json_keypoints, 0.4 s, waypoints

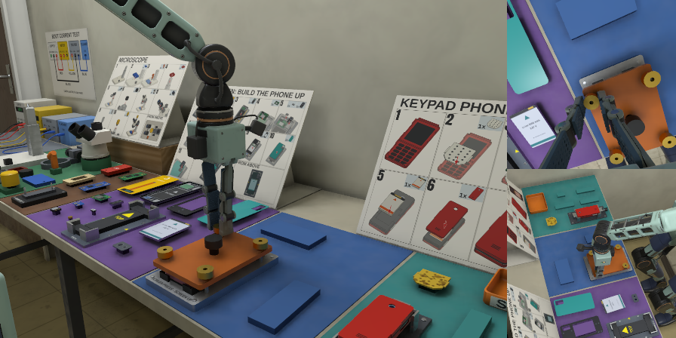R 501 77 62, 0 1 -100, -13 -99 -1, 25. Base. Camera 11 -464 366, 71 65 -27, 67 -74 -3
{"arm": {"points": [500.9, 76.5, 181.7, 503.6, 99.3, 61.8, 497.8, 55.0, 61.5]}, "base": [0.0, 0.0, 0.000]}

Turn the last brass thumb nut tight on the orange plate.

{"arm": {"points": [501.0, 76.7, 181.7, 503.3, 86.8, 61.7, 498.1, 67.5, 61.6]}, "base": [-0.1, 0.0, 0.000]}
